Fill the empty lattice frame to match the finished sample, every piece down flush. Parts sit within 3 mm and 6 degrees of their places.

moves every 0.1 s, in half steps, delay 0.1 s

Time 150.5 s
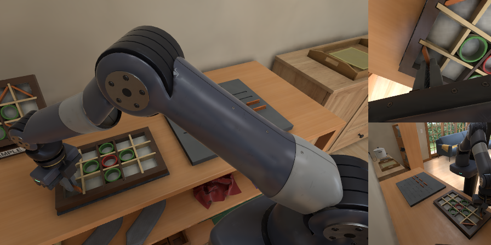C543 R417637333500600500537500593005e484531314

R502510500
R502510500
R502508498
R502508498
R502508500
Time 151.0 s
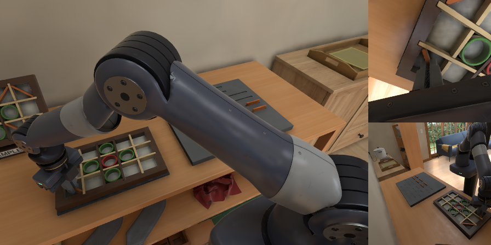C543 R417641333501600500537500593005e483533314

hold
R500502500
hold
hold
R502500498500500500517
hold
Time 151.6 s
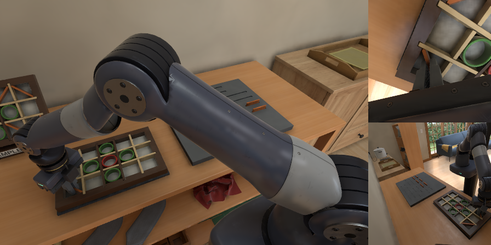C543 R416641333501600500537500593005e483533314

R502498500
R502492500
R502470500
R508452502500498502500
R527452514500494502500
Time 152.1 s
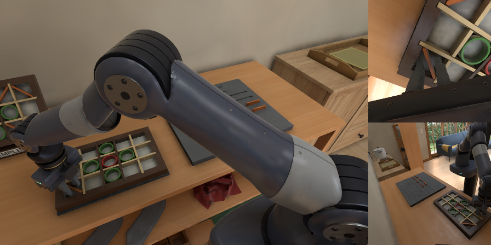C543 R416637333500600500537500593022e484532314

R551466530500492500500
R572480543500488498500
R588490553500484500500
R593496558500484500500
R595498559500484500500
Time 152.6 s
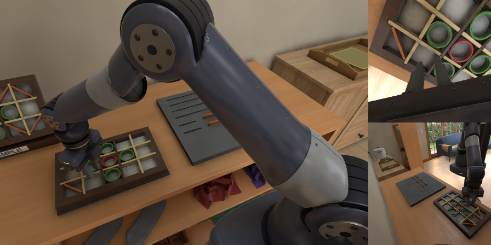C543 R434631344500600499527501596022e493520318

R594498556502482498500
R594498556502482498500
R594498556500484500500
R593500558500484500500
R593498558500482498500
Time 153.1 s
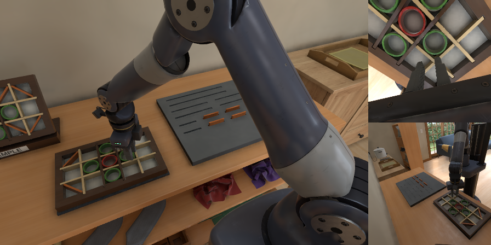C543 R461631361500600500509500600022e509510328

R594498556500482498500
R596498557500484500500
R594498556500484500500
R593498558502482500500
R593500558502482498500
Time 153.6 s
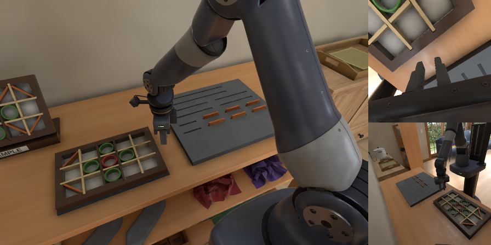C543 R484631375500600499494501600022e519507335

R594500556500484498500
R595498559500484498500
R594498556500484500500
R594498556502482500500
R592500556502482498500
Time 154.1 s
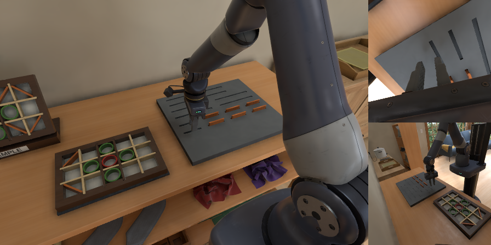C543 R509631391499600499479501598022e532506343

R590502555500482498500
R576506546500484500500
R559508536500484500500
R538512521500486498500
R522512511502490498500
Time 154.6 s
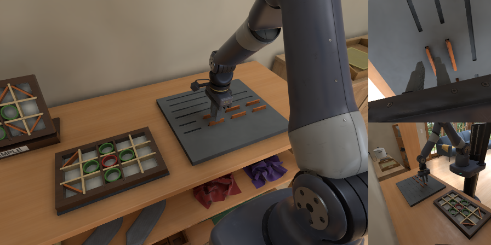C543 R530633404500600500462500593022e544509352

R507508504
hold
R500498498500500500500
hold
R500502500
R500516500
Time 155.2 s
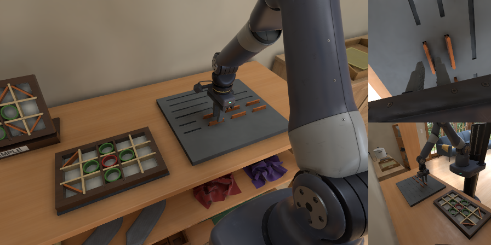C543 R531634405500600500460500592022e544510353

R500530500
R500526498
R500518498
hold
hold
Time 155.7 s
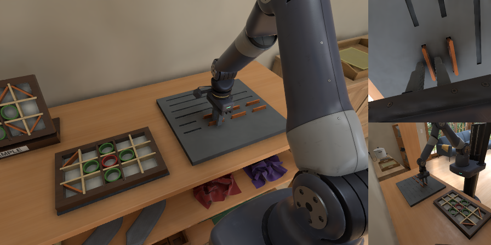C543 R530640405500600500460500592022e543513356

hold
hold
hold
R500500498
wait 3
R500498498500500500478
hold
hold
